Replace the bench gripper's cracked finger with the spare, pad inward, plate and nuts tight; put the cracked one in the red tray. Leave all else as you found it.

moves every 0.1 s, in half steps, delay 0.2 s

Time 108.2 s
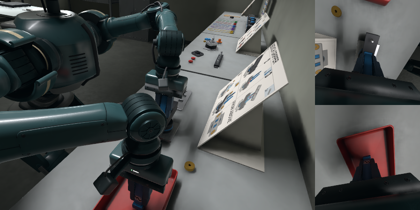C533 R497606313500600500408500539023e426547289 L509593374500600500408500539026e504533450

hold
R500500500
R500486500 L500486500
R500458500 L500462500
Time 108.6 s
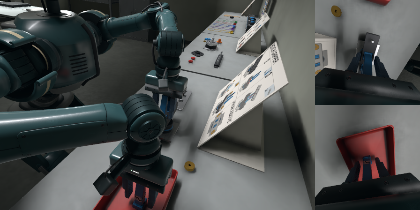C533 R497606313500600500408500539045e426547289 L509593374500600500408500539040e505533450

R500432500e499476504 L500438500
R500414500 L498422499
R516422515500496500500 L506432521500500500526
R546448543500492500500 L523464557
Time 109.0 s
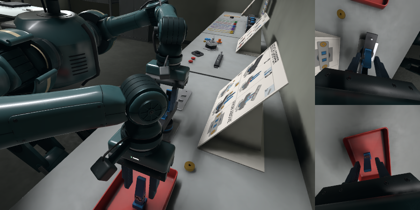C533 R497595313500600500408500538045e426544290 L509583374500600500408500539040e503530450

R573482565499488502500 L536500583
R586516575500488500500 L542522598
R586538575500488500500 L540536599
R583546572500488500500e592496550 L538542597e513516591
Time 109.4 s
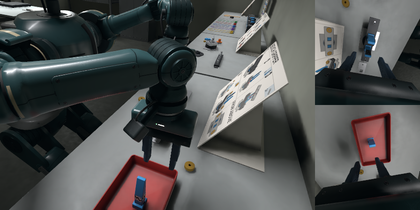C533 R508586323500600500405500532045e437537294 L515577388500600499408500538066e505526460

R573544563501488498500e576500547 L540544597
R553534547501492498500 L540544597
R531522528501494498500 L537544594
R514510510 L538544592
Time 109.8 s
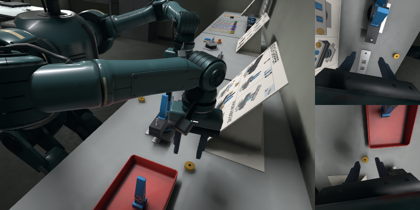C533 R525595338499600500403499524045e457536305 L524587410500600499408500539066e508530482

R502502501 L531538578
L523530557
L515518536
L506506514
